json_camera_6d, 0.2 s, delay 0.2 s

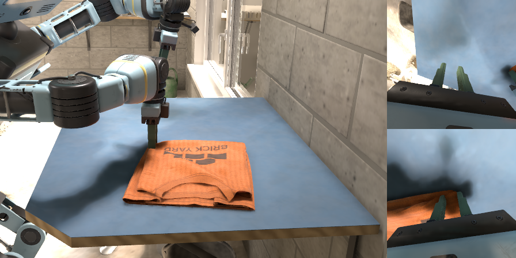R -115 36 1263, -3 93 36, 4 -35 93, 28. L -105 -213 1462, -24 84 49, 14 53 -84, 28. Base. Camera 1302, 3 -94 -35
{"right": {"position": [-0.115, 0.036, 1.263], "rotation": [-0.999, -0.040, 0.026, 0.038, -0.354, 0.934], "gripper": 0.028}, "left": {"position": [-0.105, -0.213, 1.462], "rotation": [0.962, 0.131, 0.242, 0.138, 0.530, -0.837], "gripper": 0.028}, "base": [0.000, 0.000, 0.000]}

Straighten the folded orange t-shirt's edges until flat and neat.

{"right": {"position": [-0.114, 0.024, 1.258], "rotation": [-0.999, -0.048, 0.023, 0.038, -0.355, 0.934], "gripper": 0.028}, "left": {"position": [-0.105, -0.213, 1.462], "rotation": [0.962, 0.131, 0.242, 0.138, 0.530, -0.837], "gripper": 0.028}, "base": [0.000, 0.000, 0.000]}
